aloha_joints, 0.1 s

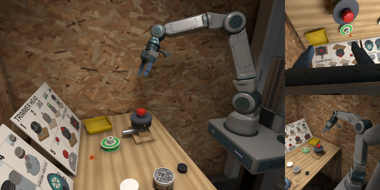R joints 60 14 37 91 14 60 -36, 558 -184 1147, 41 20 -89, -15 98 15, 82. Torso joints 477. Base. Camera 742 654 1341, -20 -92 -34, -98 21 0
[1.039, 0.253, 0.650, 1.596, 0.239, 1.043, -0.634, 0.75, 0.477, 0.000, 0.000, 0.000]

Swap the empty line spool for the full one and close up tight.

[0.889, 0.324, 0.558, 1.554, 0.186, 1.087, -0.137, 0.75, 0.477, 0.000, 0.000, 0.000]
